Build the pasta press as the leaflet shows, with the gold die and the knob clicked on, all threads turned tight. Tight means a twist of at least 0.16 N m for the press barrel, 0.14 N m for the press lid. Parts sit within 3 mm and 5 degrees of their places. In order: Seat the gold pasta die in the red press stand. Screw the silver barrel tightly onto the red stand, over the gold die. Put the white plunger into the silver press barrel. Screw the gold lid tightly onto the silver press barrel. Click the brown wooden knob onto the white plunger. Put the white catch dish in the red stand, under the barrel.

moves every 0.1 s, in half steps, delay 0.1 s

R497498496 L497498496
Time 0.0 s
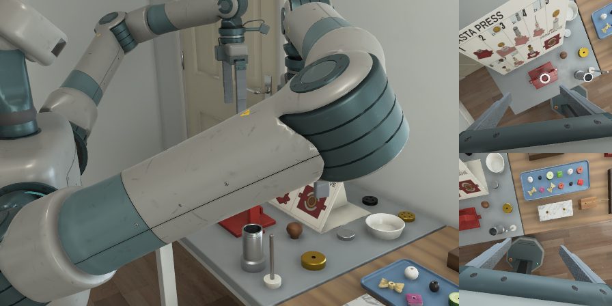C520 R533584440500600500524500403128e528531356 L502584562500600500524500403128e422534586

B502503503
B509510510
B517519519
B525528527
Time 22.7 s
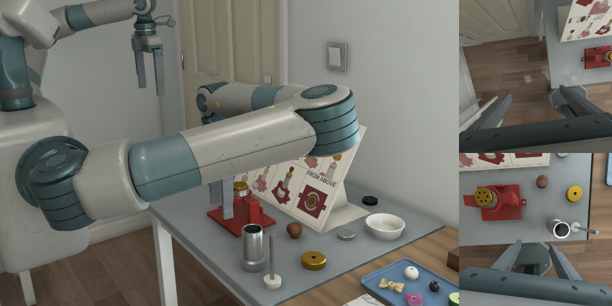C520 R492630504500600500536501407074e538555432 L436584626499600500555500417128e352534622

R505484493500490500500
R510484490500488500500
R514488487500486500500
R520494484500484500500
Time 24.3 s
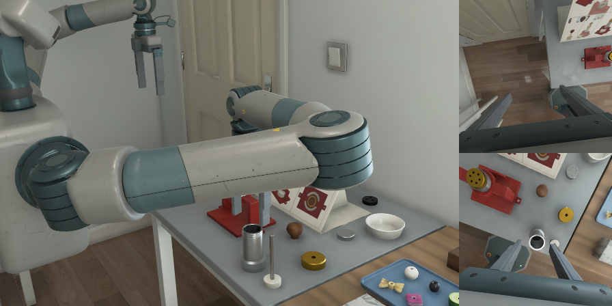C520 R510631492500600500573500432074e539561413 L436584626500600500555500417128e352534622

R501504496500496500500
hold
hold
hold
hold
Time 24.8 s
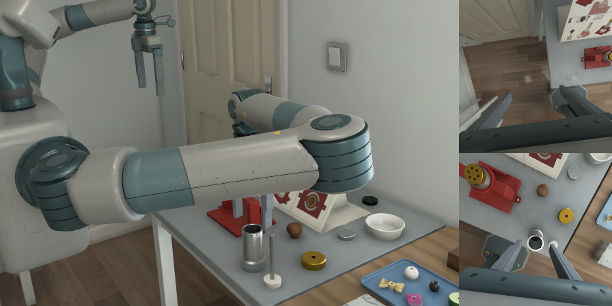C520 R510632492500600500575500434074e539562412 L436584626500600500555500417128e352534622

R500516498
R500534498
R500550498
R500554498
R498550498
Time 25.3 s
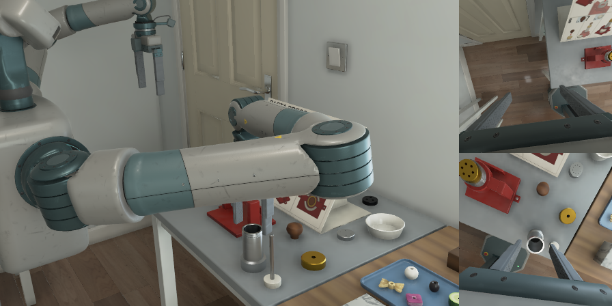C520 R510637492500600500575500434074e539565412 L436584626500600500555500417128e352534622

R498538498
R500522498
R500510498
R500502498
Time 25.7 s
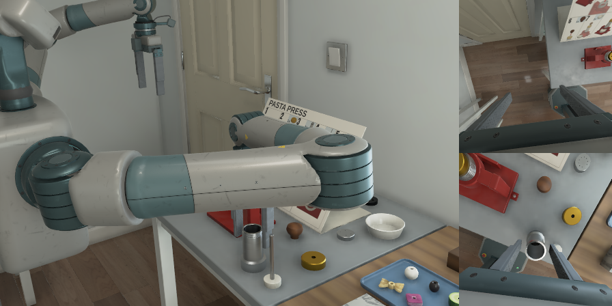C520 R510645492500600500575500434074e540570413 L436584626500600500555500417128e352534622

hold
hold
R500498498502500500460
R500498498502500500460
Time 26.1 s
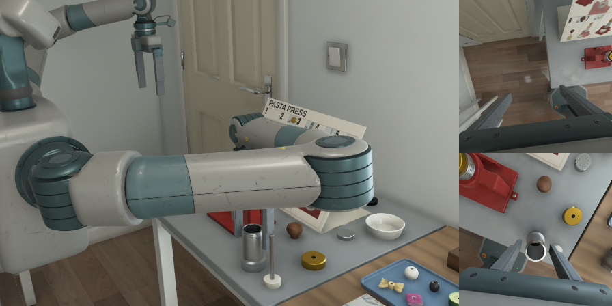C520 R510645492500600500575500434071e540570413 L436584626500600500555500417128e352534622

R500498498500500500460
R500498498500500500490
R498488498500498500490
R498470498500498500490e498476500
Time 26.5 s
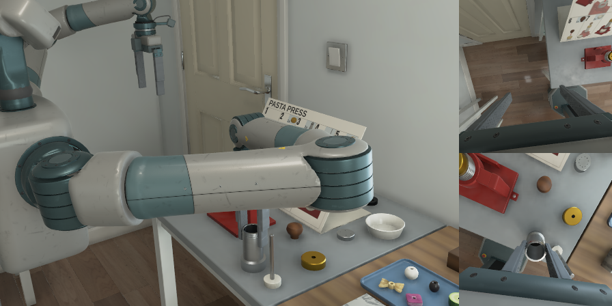C520 R510645492500600500575500434047e540570413 L436584626500600500555500417128e352534622

R498454502500496500500
R498452511500494500500
R495452521500490500500
R494454536500484500500
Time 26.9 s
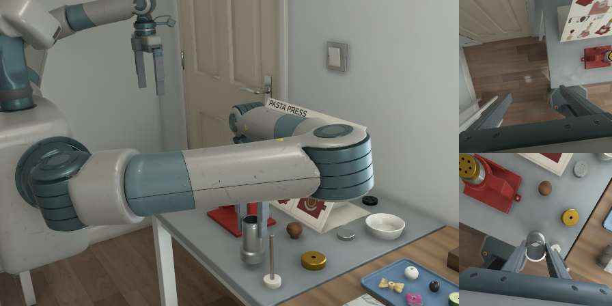C520 R510639493500600500577500436047e540566413 L436584626500600500555500417128e352534622

R493448554502480500500
R491442577502472500500
R488432595502468498500
R487424604500464498500e488454610
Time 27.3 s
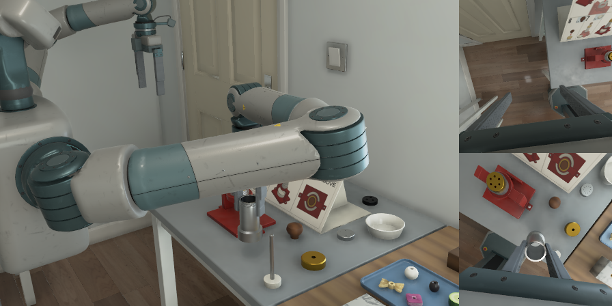C520 R509629504500600500585501447047e540561422 L436584626499600500555500417128e352534622

R485424602500464500500
R486428596502466500500
R488440587502470500500
R489452581502474500500
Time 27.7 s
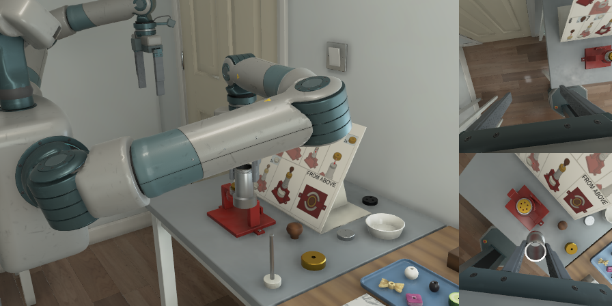C520 R506617523500600500594500467047e537554441 L435585627499600500555500417128e352534622

R489466577502476500500
R489476579502476498500
R488486575502476498500e476496575
R489496569502478500500e477500569
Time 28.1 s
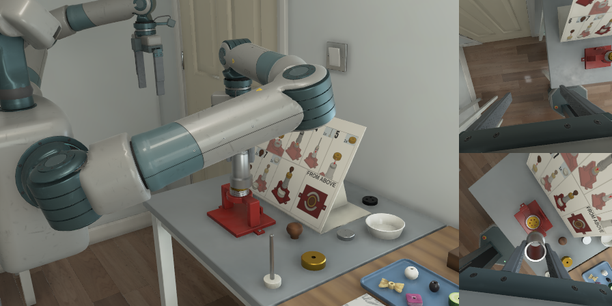C520 R505611537500600500598500483047e533551456 L436584626499600500555500417128e352534622

R492506558502482500500
R494514546502484500500
R495514529
R496508513500494500500
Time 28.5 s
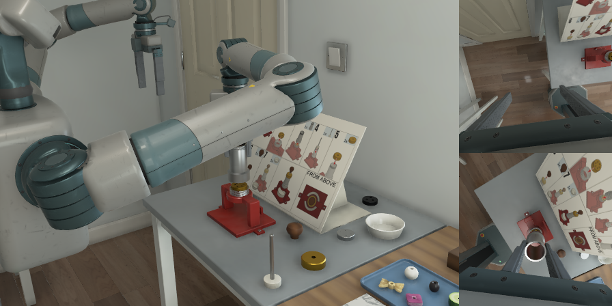C520 R503613548500600500600500494047e530552466 L435584626500600500555500417128e352534622

hold
hold
hold
hold
R502506498
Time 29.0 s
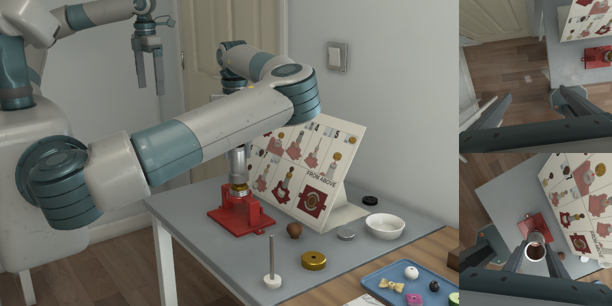C520 R503614549500600500600500496047e529553468 L436584626500600500555500417128e352534622

R502516498
R502522498
R499520496
R499518496
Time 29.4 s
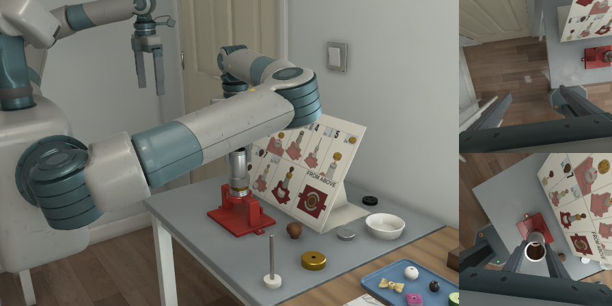C520 R503618550500600500600500496047e530555469 L436584626500600500555500417128e352534622

R497516496
hold
R500502498
hold
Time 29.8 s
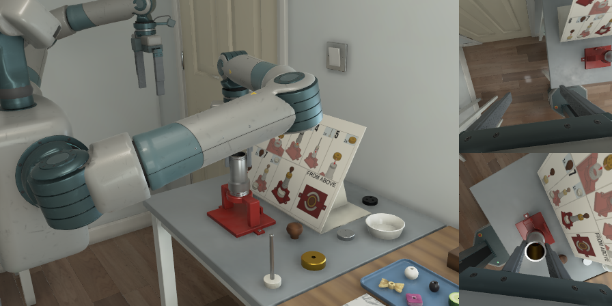C520 R503621549500600500600500496047e530557469 L435584626500600500555500417128e352534622

hold
R500498498500544500500
R500498498500588500500e496486501
R500498498500618500500
R500498498500624500500
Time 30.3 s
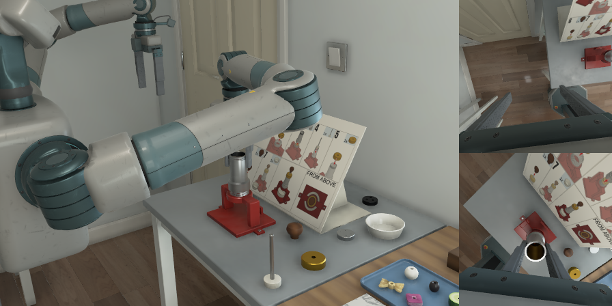C520 R503621549500600500593500464047e530556468 L435584626500600500555500417128e352534622

R500498498500626500500e494480501
R500498498500626500500
R500498498500626500500
R500498498500626500500e492478501
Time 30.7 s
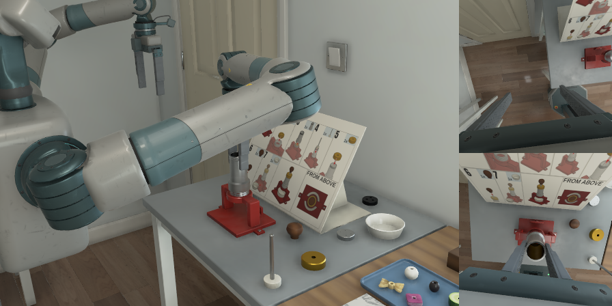C520 R503621549500600500540500408047e529552468 L435584626500600500555500417128e352534622

R500498498500626500500
R500498498500626500500
R500498498500626500500e490474502
R500498498500626500500
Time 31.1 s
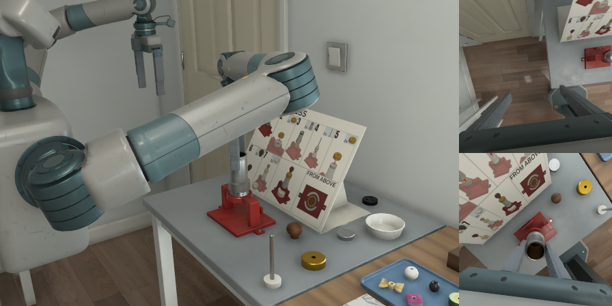C520 R503621549500600500463500407047e528548468 L435584626500600500555500417128e352534622

R500498498502626500500
R500498498502626500500e488472502
R500498498502626500500
R500498498502626500500
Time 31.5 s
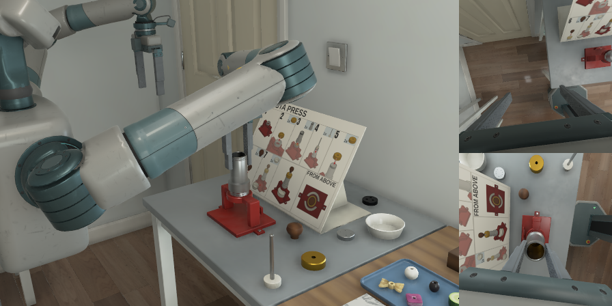C520 R503621549500600500408500461047e526542468 L435584626500600500555500417128e352534622

R500498498502626500500e485468505
R500498498502626500500
R500498498502626500500
R500498498502626500500e479466506
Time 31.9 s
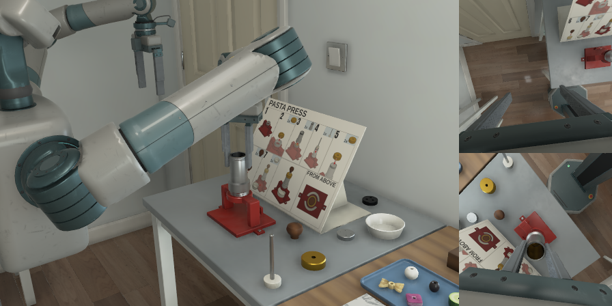C520 R503621549500600500407500538047e523536468 L435584626500600500555500417128e352534622

R500498498502626500500
R500498498502626500500
R500498498500626500500e471462511
R500498498500626500500
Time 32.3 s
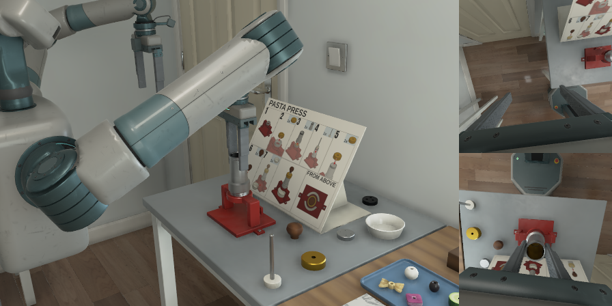C520 R503621549500600500462500592047e519530469 L435584626500600500555500417128e352534622

R500498498500626500500
R500498498500626500500
R500498498500626500500
R500498498500618500500
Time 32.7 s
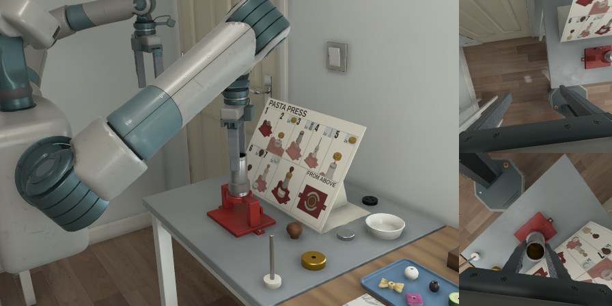C520 R503621549500600500539500592047e513522470 L435584626500600500555500417128e352534622

R500498498500582500500
hold
hold
R500498498500502500500
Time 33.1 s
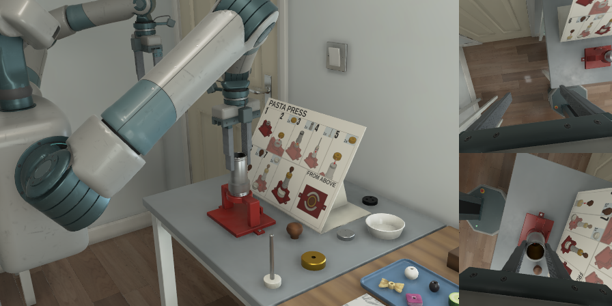C520 R503621550500600500575500566047e508517472 L435584626500600500555500417128e352534622

hold
hold
R500500498500500500511
hold
hold
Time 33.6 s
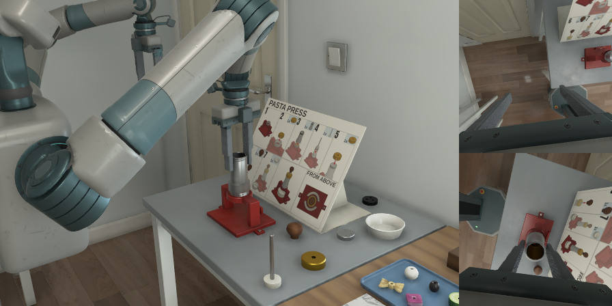C520 R503621550500600500576500565058e508517472 L435584626500600500555500417128e352534622

hold
R499498496500492500500
R499498496500456498500
R499498496500414498500
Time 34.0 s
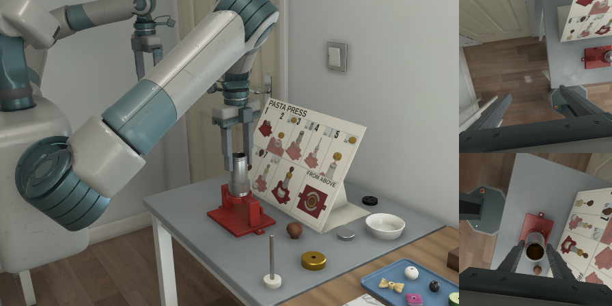C520 R503621550500600500574500568058e508517472 L435584626500600500555500417128e352534622

R499500496500386500500
R500498498500378500500e537544492
R502498498500376500500
R500498498502376500500
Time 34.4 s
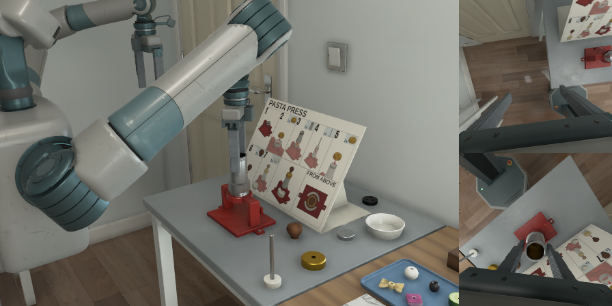C520 R503622550500600500514500599058e514523470 L436584626500600500555500417128e352534622

R499498496500376500500
R499498496500376500500e526540496
R500498498500374500500
R500498498500374500500
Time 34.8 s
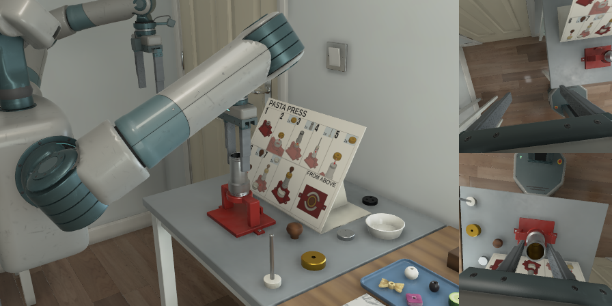C520 R503621549500600500449500586058e519530469 L435584626500600500555500417128e352534622

R498500498500374500500
R499500496500376500500e518538499
R499498496500376500500
R499498496500376500500
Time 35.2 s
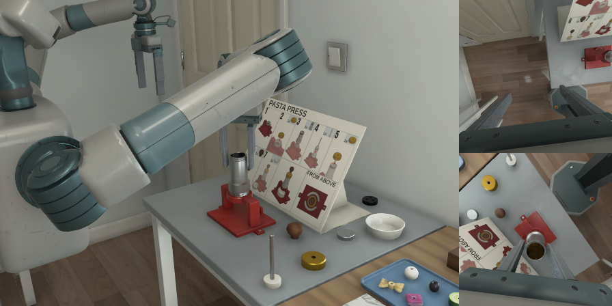C520 R503622550500600500403500524058e523537468 L436584626500600500555500417128e352534622

R500498498500376500500
R498500498500376500500e513532502
R500498498500374500500
R499498496500374500500
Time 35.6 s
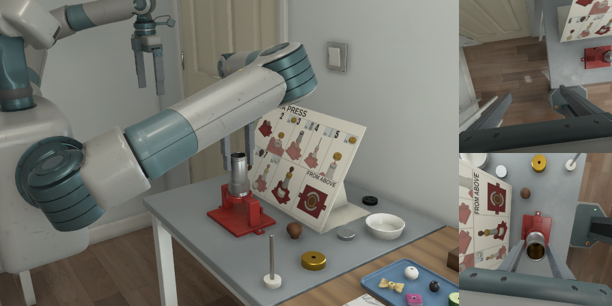C520 R503622550500600500419500441058e526543468 L436584626500600500555500417128e352534622

R500498498500374500500
R499500496500376500500e507526505
R500498498500376500500
R499498496500376500500
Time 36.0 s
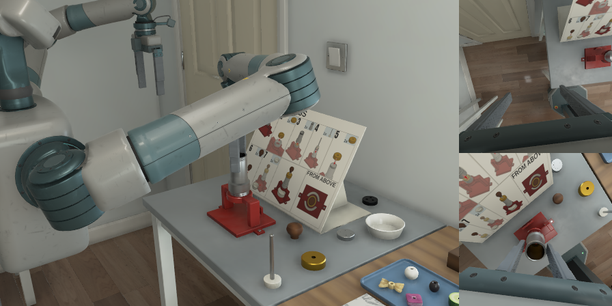C520 R503622550500600500485500401058e528548468 L436584626500600500555500417128e352534622

R500498498500376500500
R499498496500374500500
R500498498500374500500
R499498496500374498500e503520506
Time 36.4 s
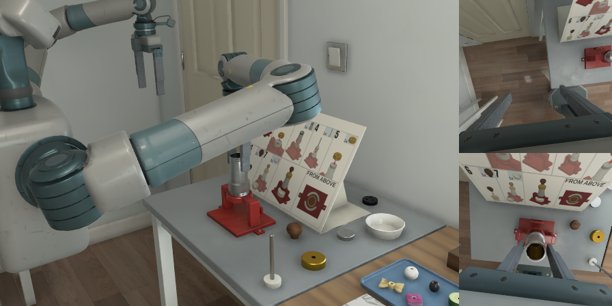C520 R503621550500600500559500419058e529553468 L436584626500600500555500417128e352534622

R500500498500376498500
R497498496500382500500
R498500498500418500500
R500498498
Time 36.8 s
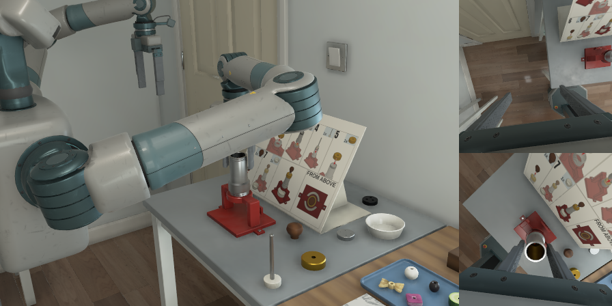C520 R503622550500600500598500482058e530557469 L435584626500600500555500417128e352534622

hold
R499498496500500500460
R499498496500500500460
R499498496500500500460
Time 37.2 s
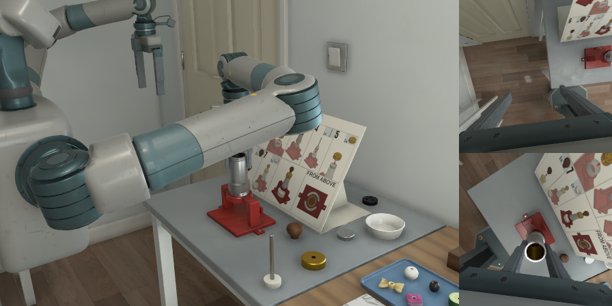C520 R503622550500600500600500491047e530558469 L435584626500600500555500417128e352534622

R499498496500500500490
R499498496500508500490
R499498496500546500490
R499498496500590500500e496484501
R499498496500618500500
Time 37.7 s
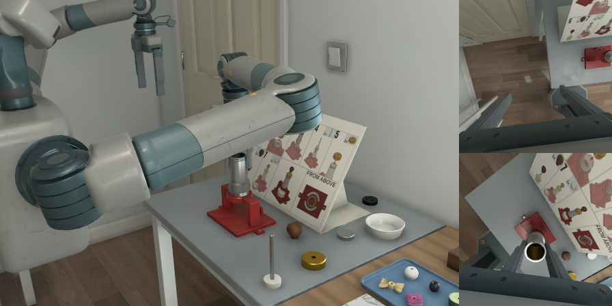C520 R503622550500600500599500483047e530557469 L435584626500600500555500417128e352534622

R499498496500628500500
R500498498500630500500e494478499
R500498498500632500500
R500498498500632500500
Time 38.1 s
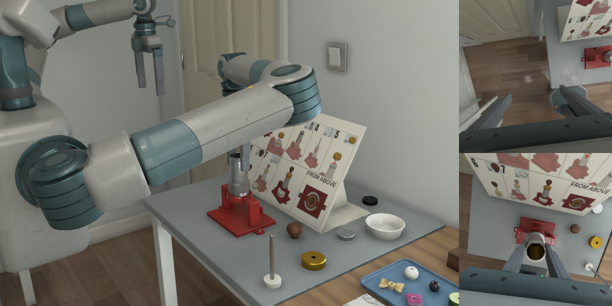C520 R503622550500600500559500419047e529553468 L435584626500600500555500417128e352534622

R500498498500632500500
R500498498502632500500e492476501
R500498498502632500500
R500498498502630500500e490470500
